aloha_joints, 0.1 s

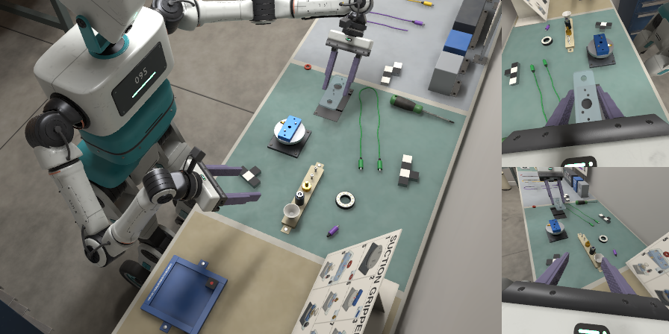R joints 37 24 -14 120 -114 95 -12, 487 -75 177, 37 68 -63, 88 -48 0, 80. L joints 58 52 -30 51 -86 107 -92, 520 404 82, 4 -65 -76, -100 -5 0, 55. Torso joints 356. Base. Camera 906 -639 1243, -33 47 -82, 86 50 -6
[1.015, 0.900, -0.519, 0.888, -1.497, 1.864, -1.598, 0.43, 0.653, 0.416, -0.236, 2.087, -1.986, 1.651, -0.209, 0.62, 0.356, 0.000, 0.000, 0.000]

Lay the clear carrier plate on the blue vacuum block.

[0.936, 0.962, -0.516, 1.137, -1.384, 1.808, -1.419, 0.35, 0.655, 0.416, -0.236, 2.088, -1.986, 1.652, -0.208, 0.62, 0.356, 0.000, 0.000, 0.000]
